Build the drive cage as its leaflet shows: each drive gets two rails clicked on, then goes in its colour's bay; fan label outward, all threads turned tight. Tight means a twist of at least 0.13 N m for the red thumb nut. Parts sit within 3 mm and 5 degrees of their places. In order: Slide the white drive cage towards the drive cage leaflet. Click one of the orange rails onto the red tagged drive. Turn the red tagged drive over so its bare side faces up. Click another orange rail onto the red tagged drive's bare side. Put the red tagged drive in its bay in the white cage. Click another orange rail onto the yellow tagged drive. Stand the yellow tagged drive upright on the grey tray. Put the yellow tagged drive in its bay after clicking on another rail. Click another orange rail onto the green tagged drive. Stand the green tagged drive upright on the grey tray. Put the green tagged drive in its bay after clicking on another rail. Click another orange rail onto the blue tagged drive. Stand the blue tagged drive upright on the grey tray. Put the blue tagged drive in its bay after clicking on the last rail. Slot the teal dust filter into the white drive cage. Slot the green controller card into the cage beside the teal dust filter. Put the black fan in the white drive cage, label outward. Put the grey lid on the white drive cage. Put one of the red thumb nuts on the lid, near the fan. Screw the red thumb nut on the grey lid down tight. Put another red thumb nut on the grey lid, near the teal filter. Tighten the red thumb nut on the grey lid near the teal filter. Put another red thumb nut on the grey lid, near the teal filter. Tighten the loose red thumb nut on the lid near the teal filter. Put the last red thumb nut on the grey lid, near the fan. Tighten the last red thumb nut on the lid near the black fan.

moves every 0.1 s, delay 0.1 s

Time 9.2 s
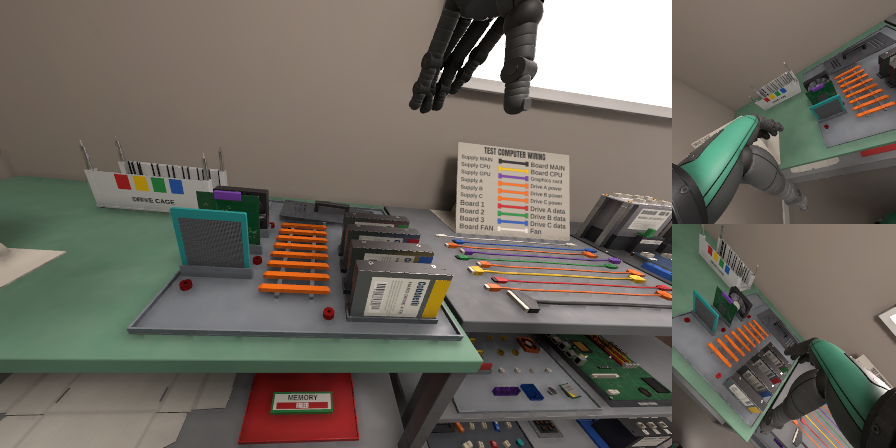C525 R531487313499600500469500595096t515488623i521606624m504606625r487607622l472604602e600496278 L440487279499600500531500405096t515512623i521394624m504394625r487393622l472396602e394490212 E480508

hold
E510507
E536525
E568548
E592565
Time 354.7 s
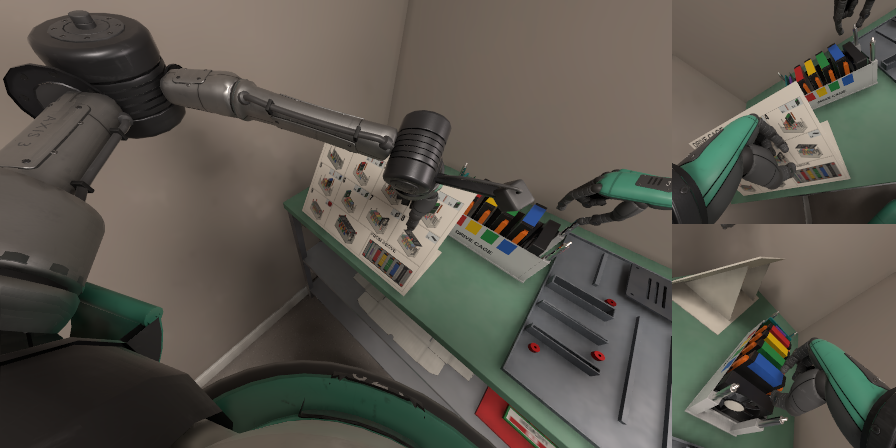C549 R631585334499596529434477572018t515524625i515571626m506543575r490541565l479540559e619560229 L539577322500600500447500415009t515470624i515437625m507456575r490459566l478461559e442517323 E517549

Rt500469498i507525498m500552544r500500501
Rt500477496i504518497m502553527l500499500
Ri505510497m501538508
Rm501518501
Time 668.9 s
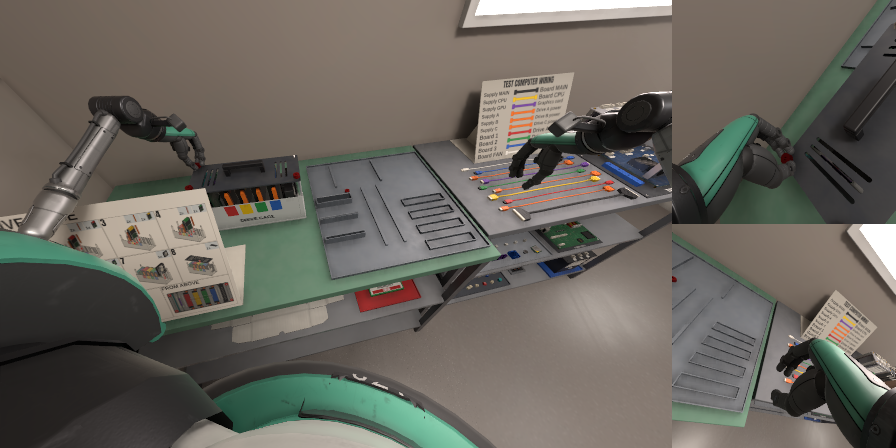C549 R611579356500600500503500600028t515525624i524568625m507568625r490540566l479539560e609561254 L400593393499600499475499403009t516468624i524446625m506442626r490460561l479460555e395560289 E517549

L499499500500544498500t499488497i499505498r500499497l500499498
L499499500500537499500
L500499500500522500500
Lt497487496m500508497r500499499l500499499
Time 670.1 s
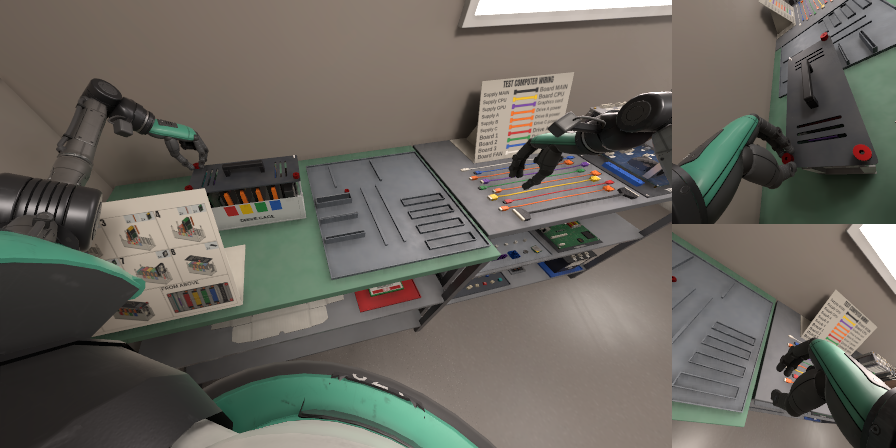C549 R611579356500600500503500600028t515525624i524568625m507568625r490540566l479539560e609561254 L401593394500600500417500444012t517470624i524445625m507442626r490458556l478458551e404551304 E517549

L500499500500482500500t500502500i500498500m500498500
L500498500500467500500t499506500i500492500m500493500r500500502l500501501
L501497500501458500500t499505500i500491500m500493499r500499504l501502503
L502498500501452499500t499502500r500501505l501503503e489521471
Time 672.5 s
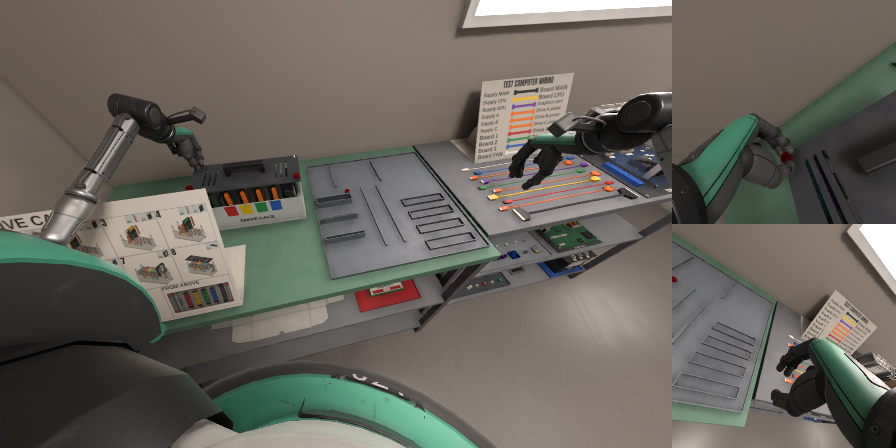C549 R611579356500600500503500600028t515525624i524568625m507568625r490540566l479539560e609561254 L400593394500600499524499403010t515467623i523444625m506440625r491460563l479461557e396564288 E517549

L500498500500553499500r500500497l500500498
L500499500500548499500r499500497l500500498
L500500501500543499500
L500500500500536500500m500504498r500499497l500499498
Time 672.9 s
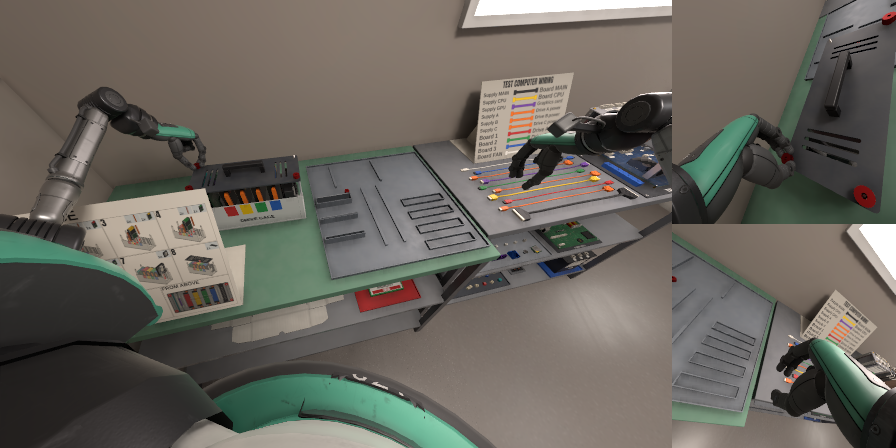C549 R611579356500600500503500600028t515525624i524568625m507568625r490540566l479539560e609561254 L401593394500600499440499420010t516468624i523445625m506442625r490460560l479460554e398558296 E517549

L501499500500521500500
hold
Lt498488497r499499499l500499499
hold
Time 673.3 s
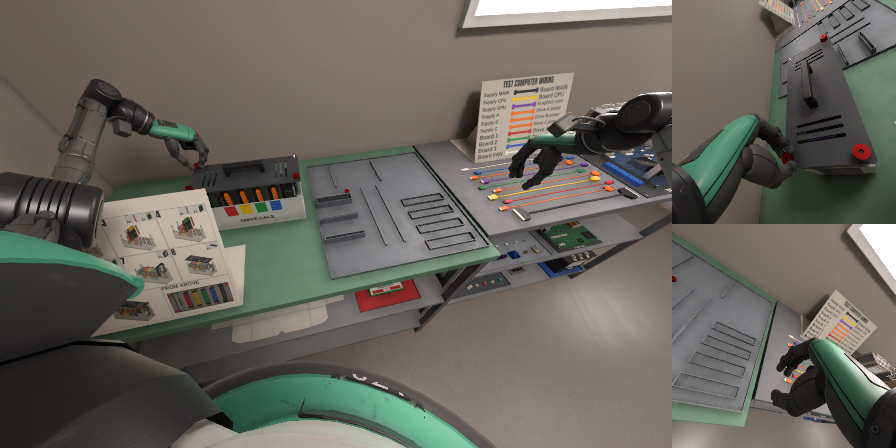C549 R611579356500600500503500600028t515525624i524568625m507568625r490540566l479539560e609561254 L401593394501600500416501445010t517468624i523445625m506442625r490459557l479459552e404551305 E517549

Lt498492498i500503499m500502499r500499499
L500500501500499500500t500498500i500501500m500501500r501500500l500501500
L500500501500498500500t501501500i500499500m500499500
Lt500501500i499498500r500501501
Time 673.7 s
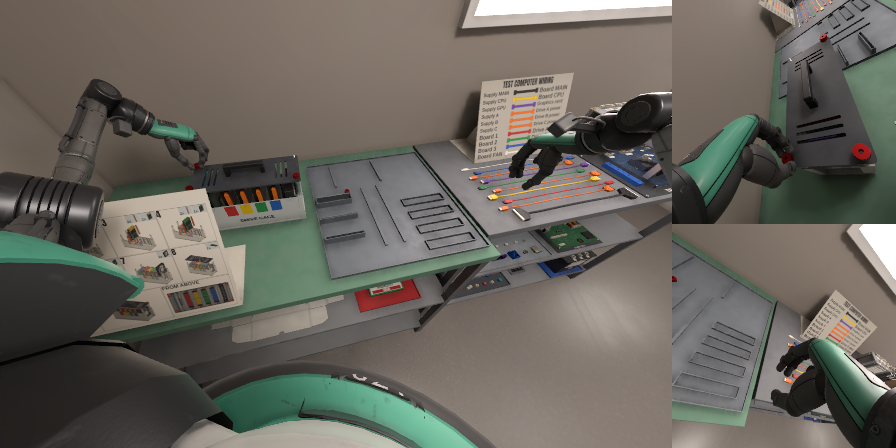C549 R611579356500600500503500600028t515525624i524568625m507568625r490540566l479539560e609561254 L401593394501600500417501445011t517469624i524445625m506442625r490458556l478459551e404551305 E517549

L500500500500495501500t500502500i500498500m500498500
L500499500500480501500t500502499i500497500m500497500
L500498500500466500500t499504499i500492500m500494500r500500502l501500502
L501498499500457500500i500492500m500494500r500501504l501500503
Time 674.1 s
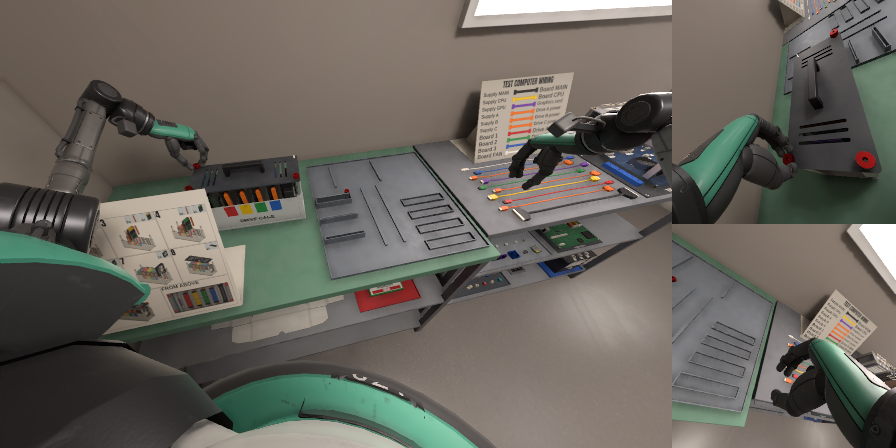C549 R611579356500600500503500600028t515525624i524568625m507568625r490540566l479539560e609561254 L400593394500600500425500433016t517472625i523442625m506440625r490459557l478460552e401554300 E517549

L502498500500451500500t498502500l500501503e489520471
L502499500501447499500t499499500r500500506l500501505e500522481
L501500500501445499500i500499500
L500500501501443500500l501500504
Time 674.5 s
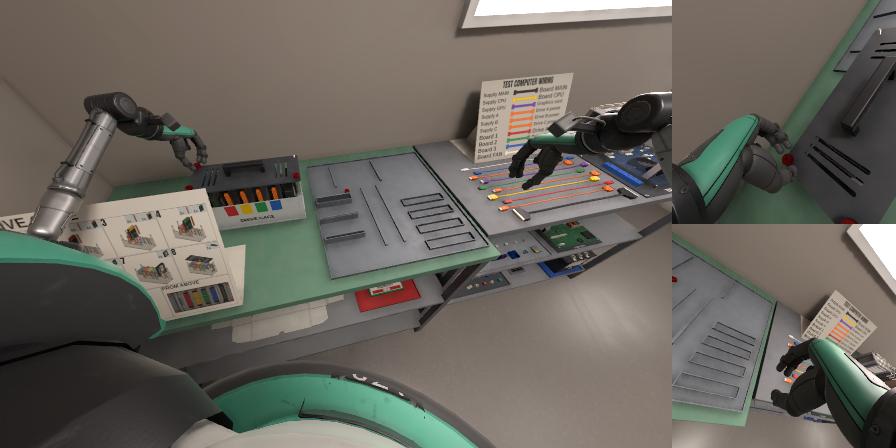C548 R611579356500600500503500600028t515525624i524568625m507568625r490540566l479539560e609561254 L401592394500600499488499401025t516474624i523435625m506434625r491460562l478461555e396563289 E517549

L499501501500442501500r499500502
L499500501500442500500t499496500i500504500m500504500
L499500501500442500500r500500501
L500501501499442501500i500504500m500504500
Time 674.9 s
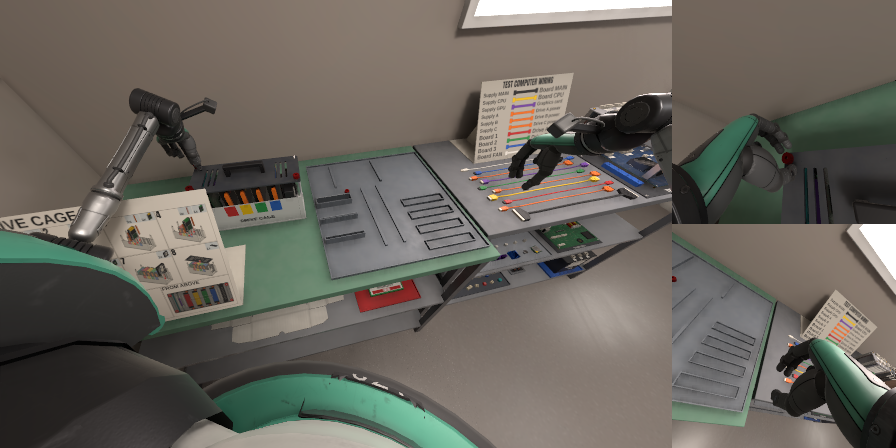C549 R611579356500600500503500600028t515525624i524568625m507568625r490540566l479539560e609561254 L400593394501600500567499426023t515473624i523435625m506435625r490460566l479461559e403567294 E517549

L500501500499443501500t500497500i500504500m500505500
L501500500499454501500i500504500
L502500499499476501500t500502500i500504500m500505500
L501499499499504500500i500505500m500500499
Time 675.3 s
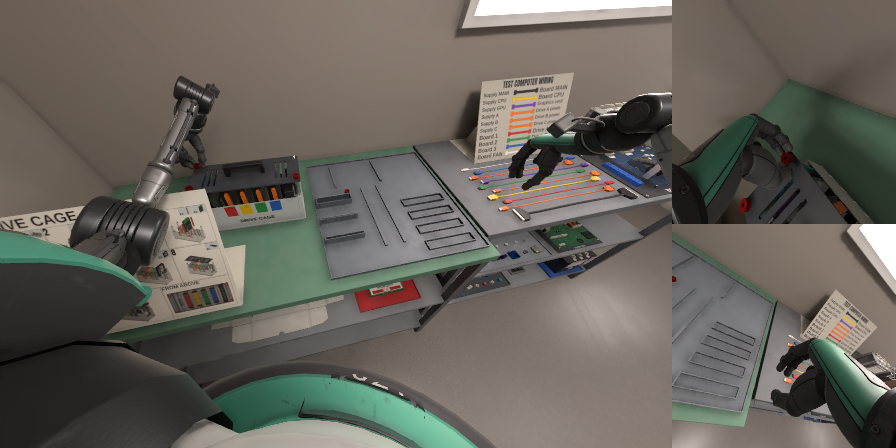C549 R611579356500600500503500600028t515525624i524568625m507568626r490540566l479539560e609561254 L400593394501600501599499489015t515469624i523439625m506440625r490460566l479461559e420563309 E517549

L501500499499532500500i500505500m500500499
L501500499499550500500i500505500
L501499498499557500500t501498500i500501499m500502499e458510462
L502498499499558500500t501493499i499503498m500504499r500500499l500500499
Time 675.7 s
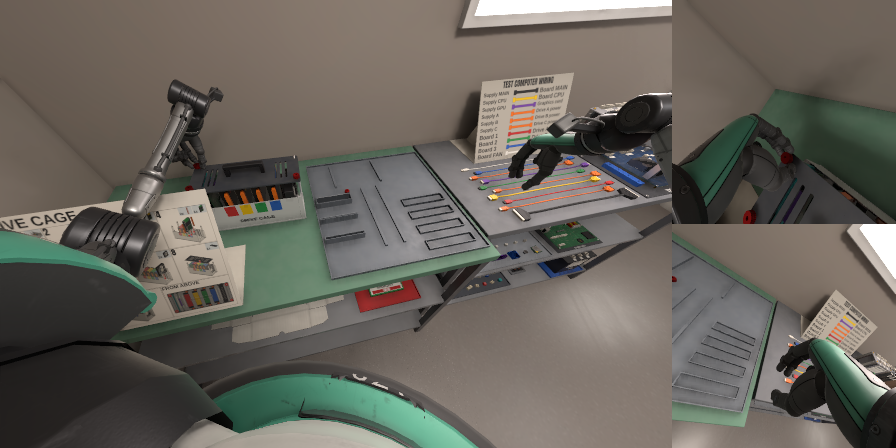C549 R611579356500600500503500600028t515525624i524568625m507568625r490540566l479539560e609561254 L400593394500600500595500470015t515471624i524444626m506439625r490460566l479461559e413567302 E517549

L503498499500557500500t501488497i498506497m500506498r500500497l500500497
L502498499500557499500t501489497m500506498
L502498500500557499500i499507498m500507498r500500497
L501498500500556499500m500507497r500500497l501499498
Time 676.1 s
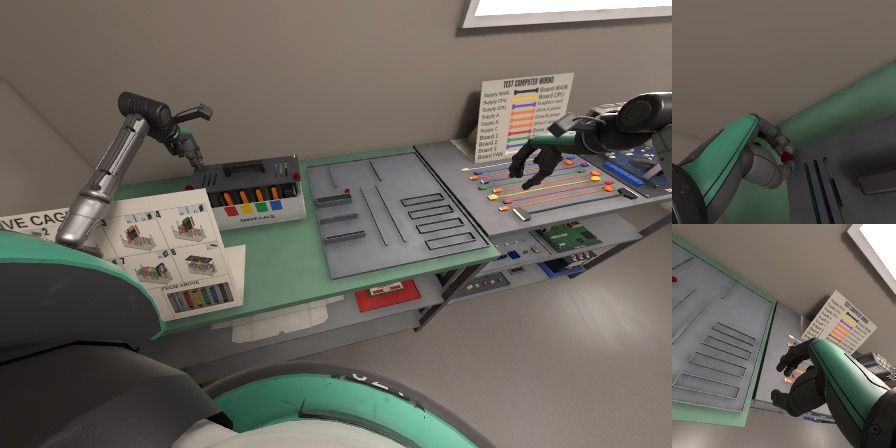C549 R611579356500600500503500600028t515525624i524568625m507568625r490540566l479539560e609561254 L400593393499600499529499404010t515467623i524444625m506440625r490460564l479461557e398566289 E517549

L500498500500555499500i499505498l501499498
L500499500500552499500r500500497l501499498
L500499500500547499500t500490497r500500497l500500498
L500500500500542499500
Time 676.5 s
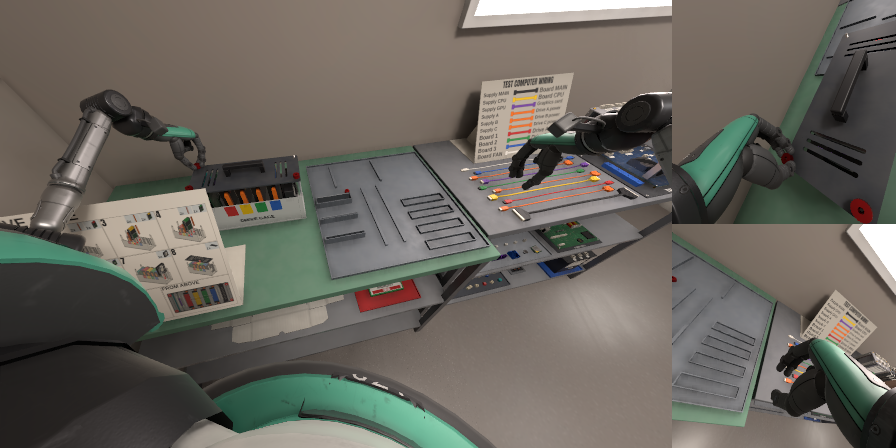C549 R611579356500600500503500600028t515525624i524568625m507568625r490540566l479539560e609561254 L400593394500600499450499414009t516468624i524446625m506442625r491460561l479460555e398560293 E517549

L500499500500531500500t499489497i499504499m500504498r499499497l500500498
L500499500500516500500
hold
Lr500499499l500499499
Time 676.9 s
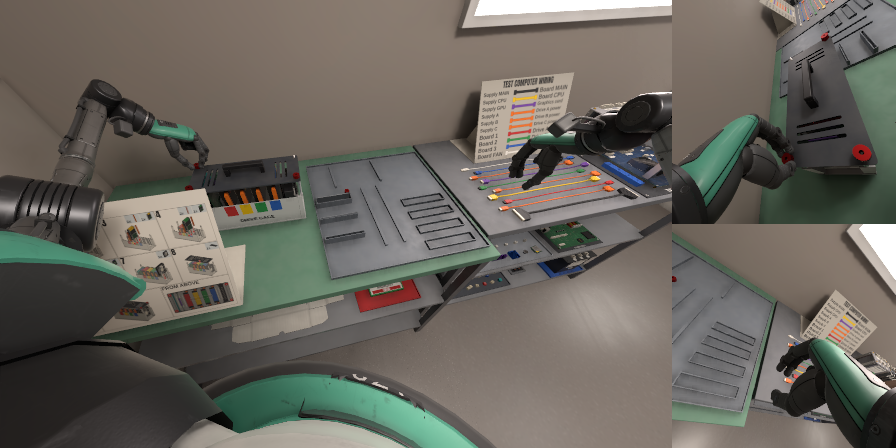C549 R611579356500600500503500600028t515525624i524568625m507568625r490540566l479539560e609561254 L401593394501600500416501445010t517468624i524445625m506442624r490459557l479460552e404551305 E517549

hold
L501499501500499500500t499495498i499502499m500502499
L501499501500498500500t500501500i500501500m500501500r500501500l500501501
Li500499500m500499500
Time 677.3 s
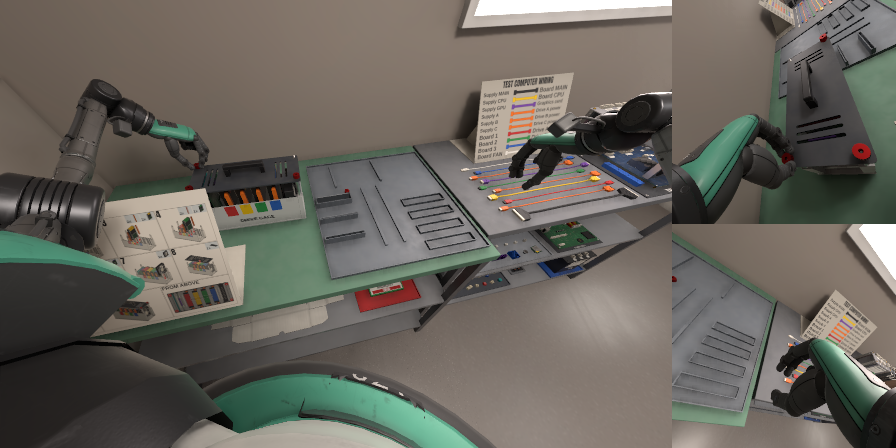C549 R611579356500600500503500600028t515525624i524568625m507568625r490540566l479539560e609561254 L401593394501600500416501445010t517468624i524445625m507442624r490458557l478459552e405551305 E517549

Lt500501500i500498500m500498500
L500500500500490501500t500501500i500497500m500497500
L500499500500474501500t500502500i500496500m500496500
L500497500500462500500t499504500i500491500m500495500r500500502l501500502
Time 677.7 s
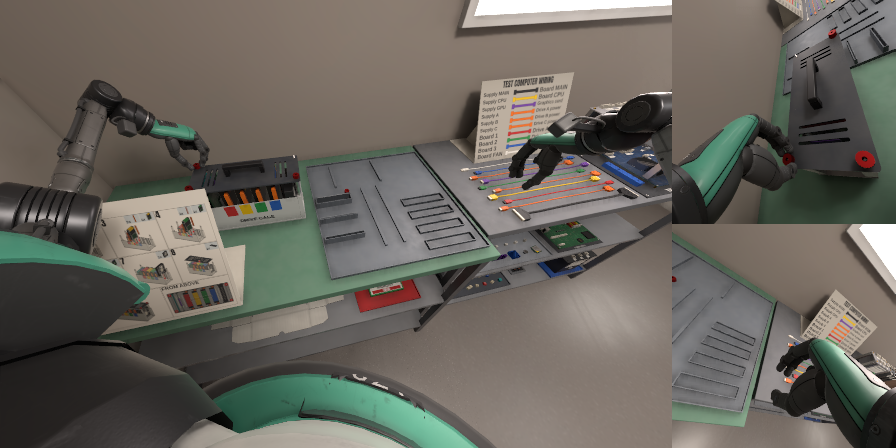C549 R611579356500600500503500600028t515525624i524568625m507568625r490540566l479539560e609561254 L401593394500600500424500435016t517472624i524443625m507439625r490459557l478460552e403553303 E517549

L501497499501454499500t498504500i500492500m500495500r500499505l500500502
L501499499501449500500t498502500i500494500m500497501r500500505l501501505e487516472
L502499500501447500500t499499500
L502500501501446499500t500498500r500500502l501501504
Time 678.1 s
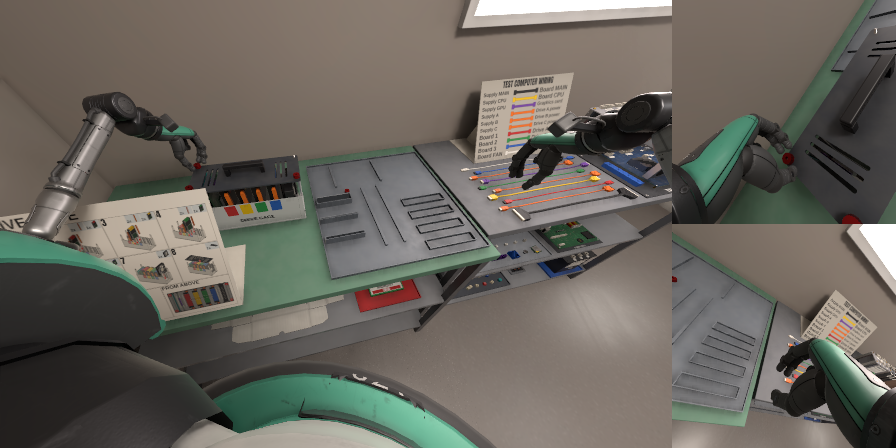C549 R611579356500600500503500600028t515525624i524568625m507568625r490540566l479539560e609561254 L400592394499600499475499403026t515475624i524435625m507434625r490459561l478460555e395561289 E517549

L500500501500444499500r500500502l500500502
L499500501500443500500t500499500i500501500m500502500r500501504l500500502
L499500501500443501500t500496500i500504500m500505500
L499501501500442500500m500505500r500500502
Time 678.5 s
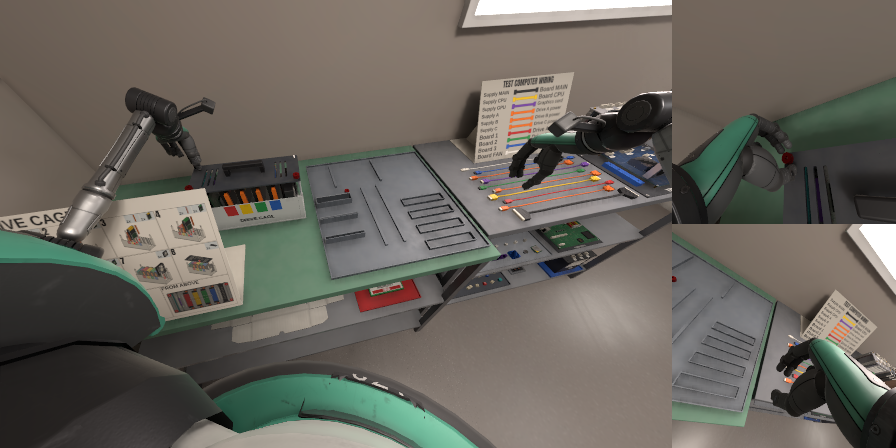C549 R611579356500600500503500600028t515525624i524568625m507568625r490540566l479539560e609561254 L400592394501600500563500423024t515473624i524434625m507435625r490460565l479461559e399565291 E517549

L500501501500442500500t500496500i500505500m500506500
L501501500499443501500t500496500i500505500m500506500
L502500500499460501500i500505500m500503500
Lt500501500i500505500m500500499
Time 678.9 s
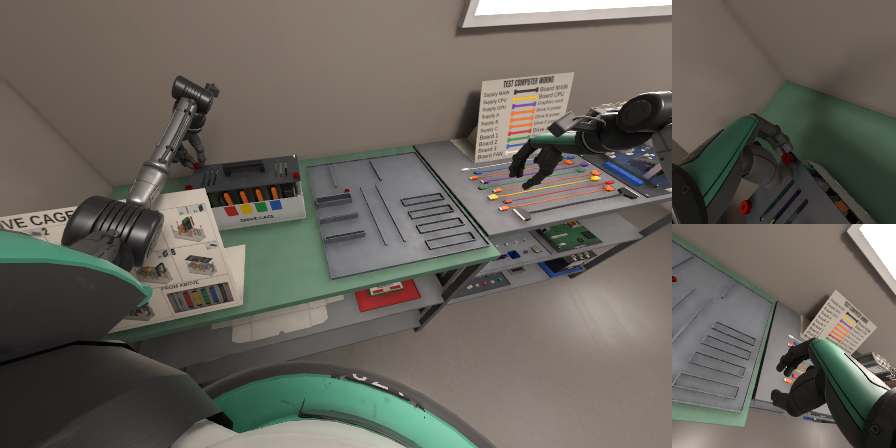C549 R611579356500600500503500600028t515525624i524568625m507568625r490540566l479539560e609561254 L400593394501600501600499494014t515469624i524441625m507440627r490460566l479461560e417564307 E517549

L501500499498513500500i500505500
L501500499498539500500i500505500
L501499498499553500500t500496499i499501499m499504498e458513462
L502498498500557500500t501491498i499503498m499506498r500500498l500500498
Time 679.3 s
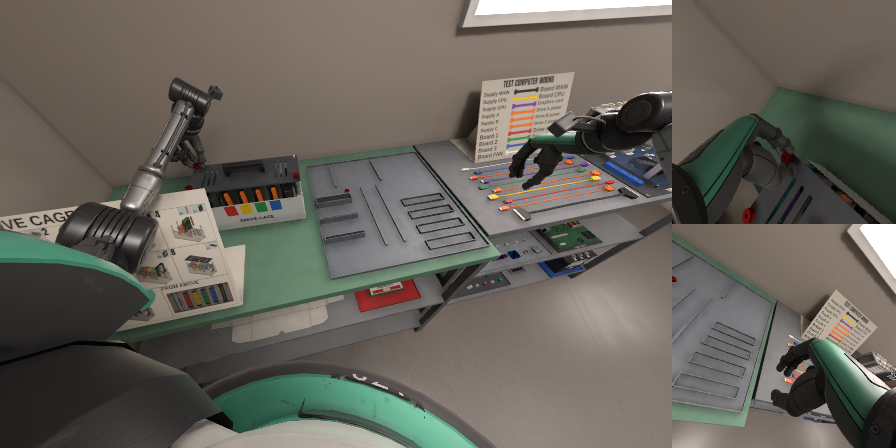C549 R611579356500600500503500600028t515525624i524568625m507568625r490540566l479539560e609561254 L400593394500600500593500464013t515470624i524445626m507439625r490460566l479461560e415565304 E517549

L502498499500557500500t501486496i498505497m499508497r500500497
L502498500499557499500i498508497l501500497
L502498500499557499500t500489497r500500497
L502498500500555499500i499506498r500500497l501499497
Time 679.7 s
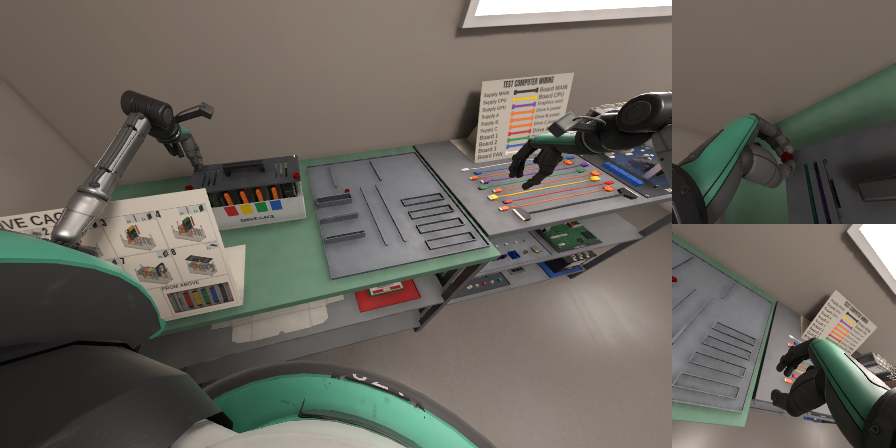C549 R611579356500600500503500600028t515525624i524568625m507568625r490540566l479539560e609561254 L400593394499600498534499406009t516466624i523444625m506441625r490460563l479461557e399565290 E517549

L501498500500554499500
L500498500500554499500t500489497r500500497l500500498
L500498500501551499500i499503499r500500497l500500498
L500499501500545499500
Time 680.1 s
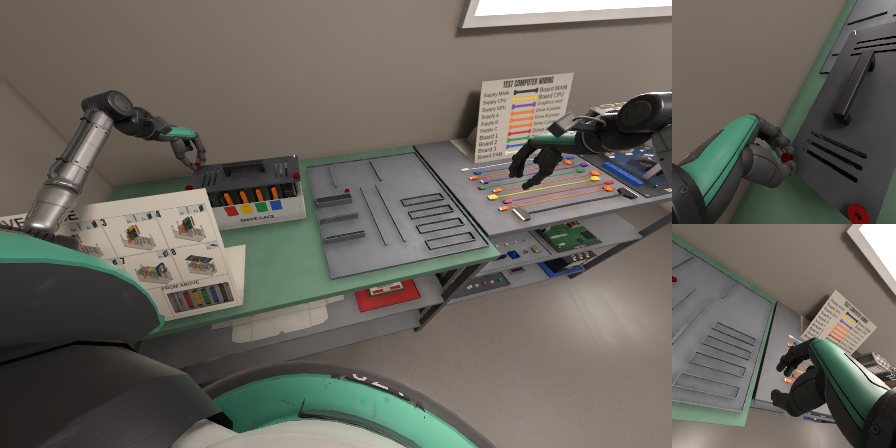C549 R611579356500600500503500600028t515525624i524568625m507568625r490540566l479539560e609561254 L401593394499600499454499411009t516467624i524445625m505442625r490460560l479460554e396560291 E517549

L500500501500541499500t498488496r500499497l500499498
L501499500500529499500
L501499500500513500500t496488496i499505498m501503499l500499498
Lr499499499
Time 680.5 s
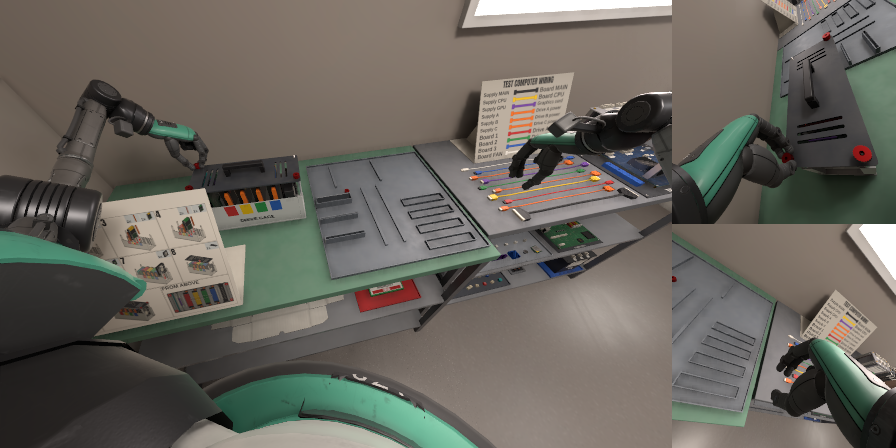C549 R611579356500600500503500600028t515525624i524568625m507568625r490540566l479539560e609561254 L401593394501600500417501445009t518468624i523444625m505443624r491459557l479459552e404551304 E517549

hold
Lt496489497i499504499l500499500
L501499500500499500500t498495498i500502499m500502499
L501499500500498500500t501500500i500499500m499500500r501501500l500501500
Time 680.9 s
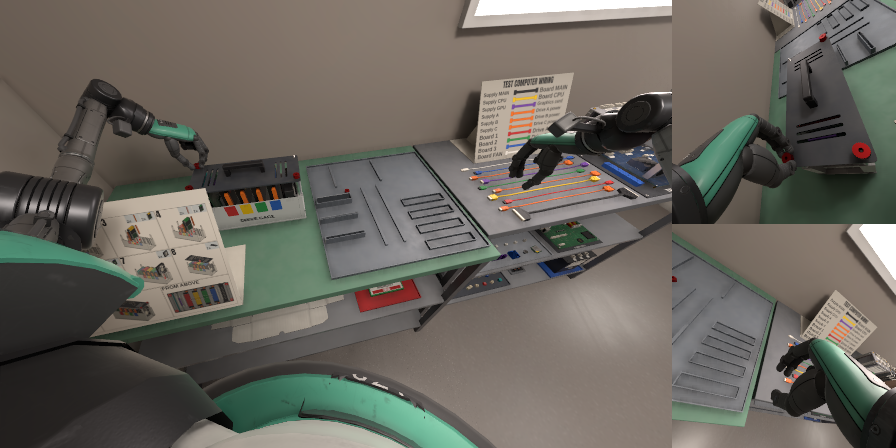C549 R611579356500600500503500600028t515525624i524568625m507568625r490540566l479539560e609561254 L401593394501600500416501445010t517468624i523444625m506443625r490458556l478458551e404551305 E517549

Lt500501500m500499500l500501500
Lt500501500i500498500m500498500
L500499501499487501500t499502500i500497500m500497500
L500498501499470501500t500503500i500496500m500496500
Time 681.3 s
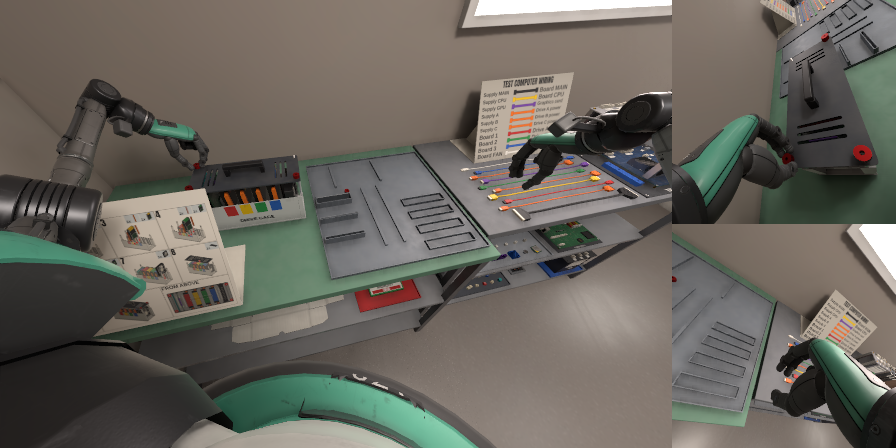C549 R611579356500600500503500600028t515525624i524568625m507568626r490540566l479539560e609561254 L401593394500600500419500442014t518471625i524443625m506441625r491459556l478459551e404551304 E517549

L501498500501459500500t498504499i500492500m500493500r499500503l500500503
L502498499501453500500r499501504l501501503e484521466
L502499499501449499500t498501500r499500507l501501506e495521476
L501499500501446499500t498499500r500500505
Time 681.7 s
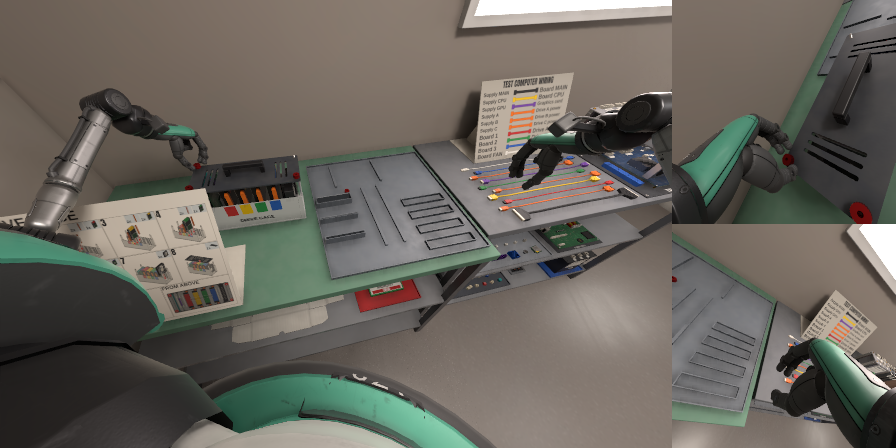C549 R611579356500600500503500600028t515525624i524568625m507568625r490540566l479539560e609561254 L401592394500600499469499405025t516475624i524435625m506434625r490460560l478460554e396560291 E517549

L500500501501445500500i500499500r500500504l500501504
L500501501500445500500t499498500r500500502
L499500501500444500500i500501500m500502500r500500502l500500502
L499500501500442501500t500496500i500504500m500505500
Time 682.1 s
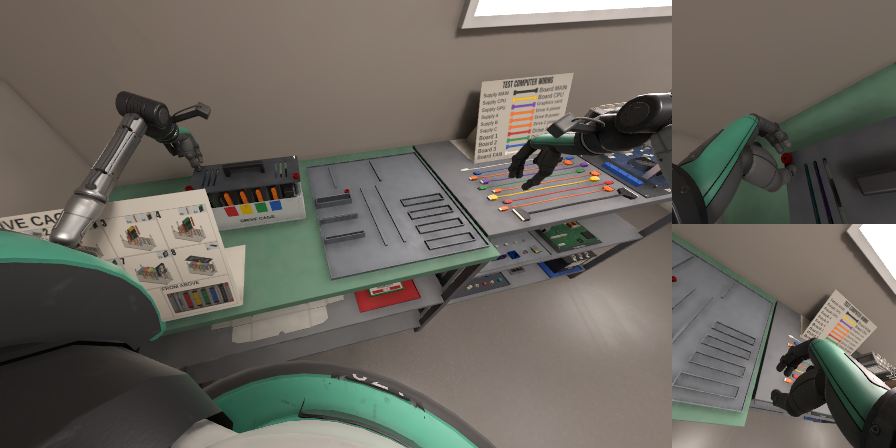C549 R611579356500600500503500600028t515525624i524568625m507568625r490540566l479539560e609561254 L400593394501600500540499408025t515473624i524434625m506434625r490460564l478461558e398566289 E517549

L499500501500442501500t500496500
L500500501499442500500t500496500i500504500m500505500
L500501500499445500500t500497500i500504500m500505500
L502501499499465501500t500497500i500504500m500505500
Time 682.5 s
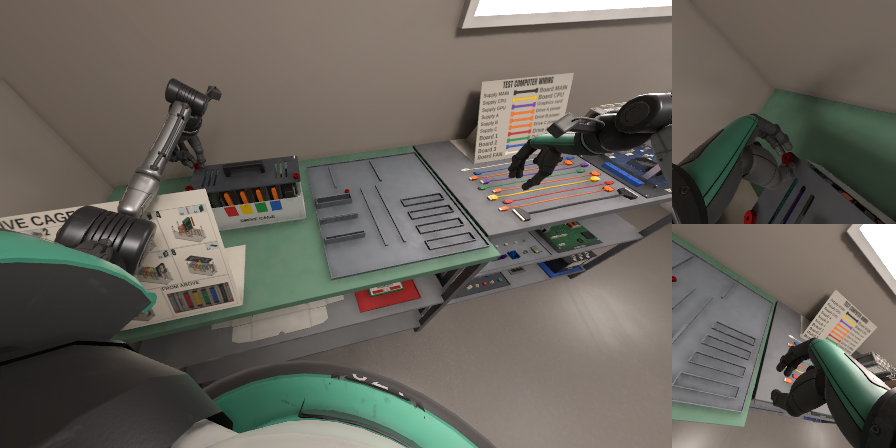C549 R611579356500600500503500600028t515525624i524568625m507568625r490540566l479539560e609561254 L400593394502600501598499481016t515469624i524438625m506439625r490460566l478461560e414566303 E517549

L502500499499490501500t500501500i500504500m500499500
L501499499499519500500i500504500m500500499
L501499499498543500500i500504500
L501499498499554501500i500503500
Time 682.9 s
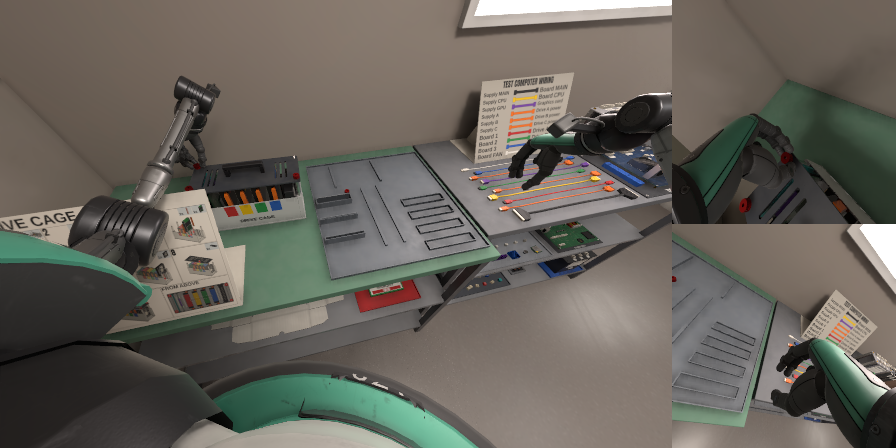C549 R611579356500600500503500600028t515525624i524568625m507568625r490540566l479539560e609561254 L400593394501600500598499479014t515469624i524443625m506438626r490460566l478461560e418564307 E517549

L502499499500557500500t501495499i499501499m500503499e458505462
L502499499499558500500t501490498i499503498m500505498r500500497l501500498
L502499499499557500500t501487496i498505497m500507497
L502498500500556499500t500489497i499506498r500500497l501500497
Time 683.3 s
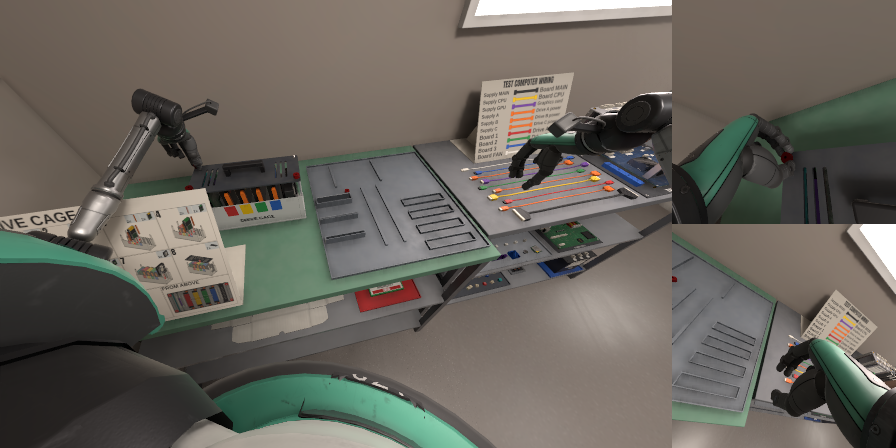C549 R611579356500600500503500600028t515525624i524568625m507568625r490540566l479539560e609561254 L400593394499600499549500413010t516466624i524443625m506440625r490460564l479461559e402567292 E517549

L501498500500555499500r500500497
L500498500500555499500m500507497l500500498
L499499500500554499500t497491497i500502499r500500497l500500498
L498499501500550499500t496491497r500500497l500500498
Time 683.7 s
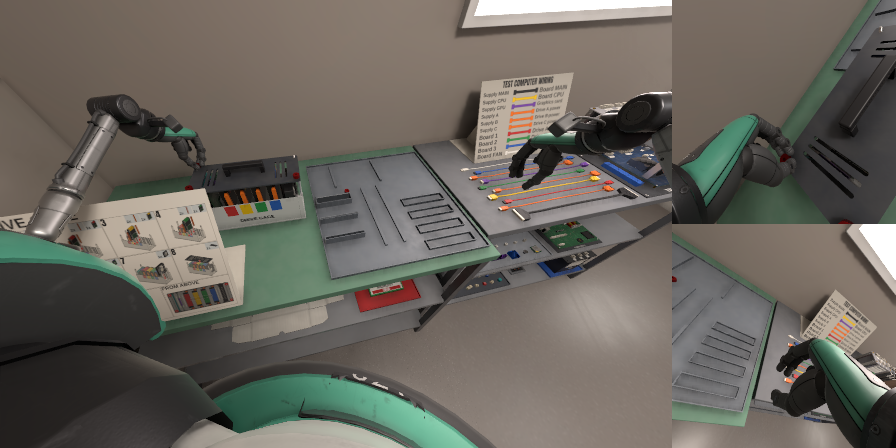C549 R611579356500600500503500600028t515525624i524568625m507568625r490540566l479539560e609561254 L401593393499600499469499405006t519465624i523447624m506441625r490460561l479460556e395562289 E517549

L498500501500544499500
L498500501500539499500t492491497r500499497l500499498
L499499501500525499500t490492497l500499498
L499499501500510500500t488493497m500504499l500499498
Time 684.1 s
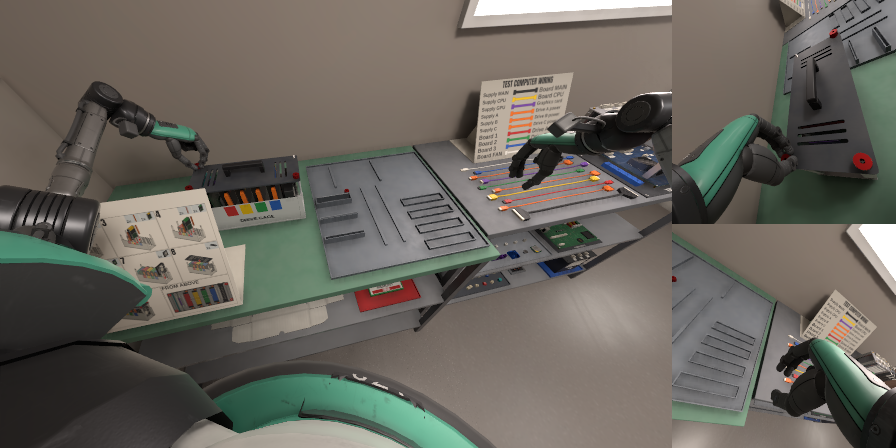C548 R611579356500600500503500600028t515525624i524568625m507568625r490540566l479539560e609561254 L401593394500600500422500438004t523463623i523447624m506442624r490460559l479460554e402554302 E517549

Lt494492498i499503500r500499499l500499498
hold
L499500501
L500501501t493492497m499505498r499499499
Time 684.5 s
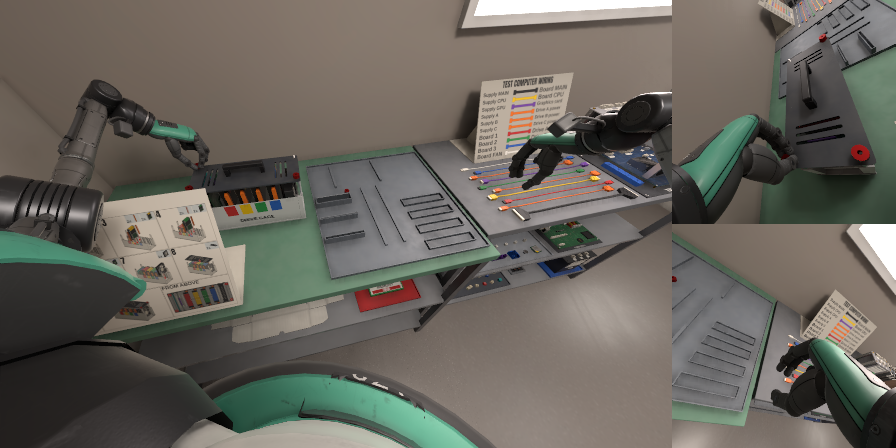C548 R611579356500600500503500600028t515525624i524568625m507568625r490540566l479539560e609561254 L401593394500600501416501445002t523462623i523447624m507442625r490459557l478459551e404552305 E517549

hold
hold
L499500501t494492497r500499500
L498499502499501500500t494495498i500500499m500503499r500500501l500500501
Lt492503500i501493501m501497500r500501504l501501503
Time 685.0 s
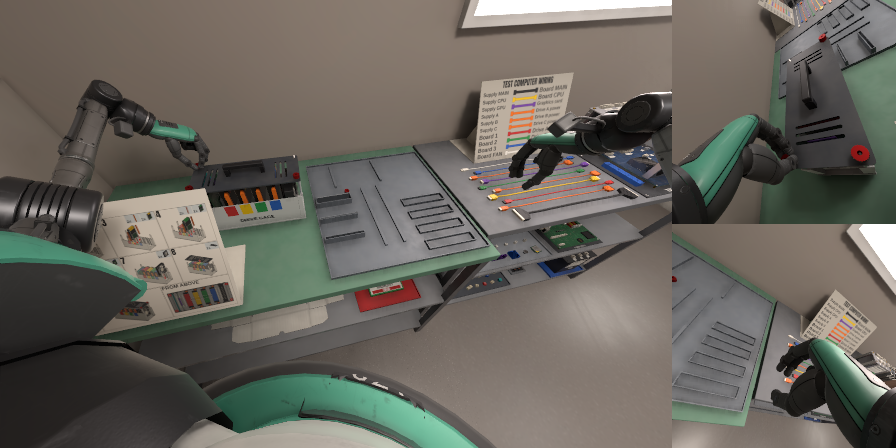C548 R611579356500600500503500600028t515525624i524568625m507568625r490540566l479539560e609561254 L401593393500600501416501445002t523462623i523448624m506443624r490458556l478459551e404552304 E517549

L499500502499499500500t491510501i501488501m501492501r500502508l501502507
Lt491511501i501487501m501491501r500500506l500502505
Lt490510502m500493501r500500503l500501503
Lt493506500i500496500r500500502l500500502
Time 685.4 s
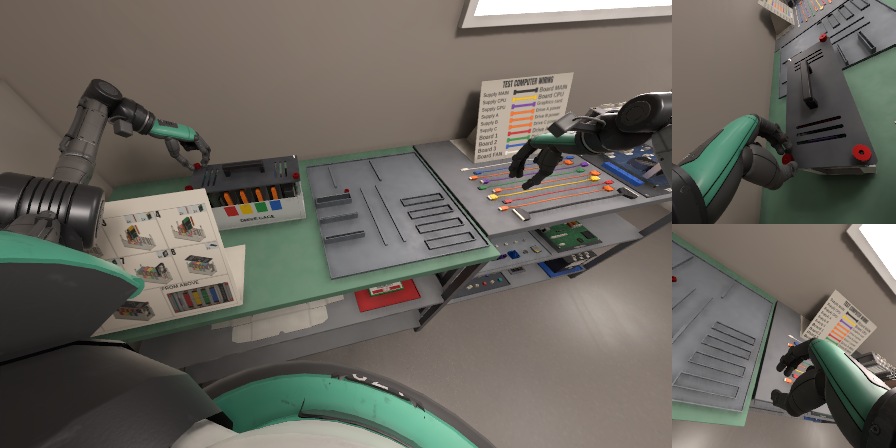C549 R611579356500600500503500600028t515525624i524568625m507568625r490540566l479539560e609561254 L401593394500600500416500445022t517472624i524435625m507435625r490459563l478461557e404551305 E517549

Lt498502500r500500502
Lt501499500r500500502
Ll501500501
L500499499r500501501
